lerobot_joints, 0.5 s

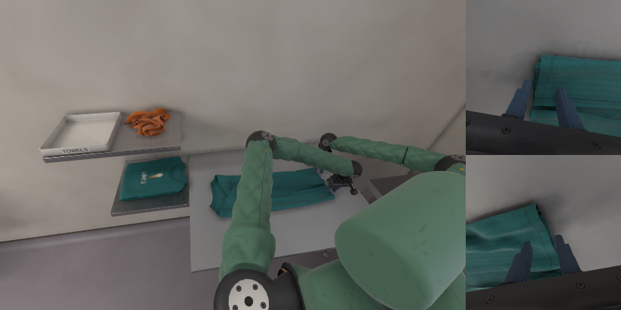R joints 85 50 -102 91 -85 79 37, 799 -331 37, -17 7 -98, 5 -100 -8, 34. L joints 92 -11 -112 84 82 -74 100, 658 -345 36, 20 9 -98, -5 100 8, 36. Torso joints 700. Base. Camera -26 284 966, 73 -9 -67, -10 -99 2
{"right_j1.pos": 84.8, "right_j2.pos": 50.1, "right_j3.pos": -101.6, "right_j4.pos": 91.3, "right_j5.pos": -84.6, "right_j6.pos": 79.2, "right_j7.pos": 36.7, "right_grip.pos": 31, "left_j1.pos": 92.0, "left_j2.pos": -10.9, "left_j3.pos": -112.3, "left_j4.pos": 83.7, "left_j5.pos": 82.5, "left_j6.pos": -73.6, "left_j7.pos": 99.8, "left_grip.pos": 33, "t1.pos": 699.7, "forward.pos": 0.0, "left.pos": 0.0, "turn_left.pos": 0.0}

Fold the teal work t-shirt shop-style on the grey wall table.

{"right_j1.pos": 83.2, "right_j2.pos": 49.7, "right_j3.pos": -101.5, "right_j4.pos": 90.2, "right_j5.pos": -84.7, "right_j6.pos": 77.8, "right_j7.pos": 35.7, "right_grip.pos": 31, "left_j1.pos": 90.6, "left_j2.pos": -11.6, "left_j3.pos": -113.2, "left_j4.pos": 82.4, "left_j5.pos": 81.6, "left_j6.pos": -73.5, "left_j7.pos": 99.6, "left_grip.pos": 30, "t1.pos": 700.0, "forward.pos": 0.2, "left.pos": 0.1, "turn_left.pos": 0.0}
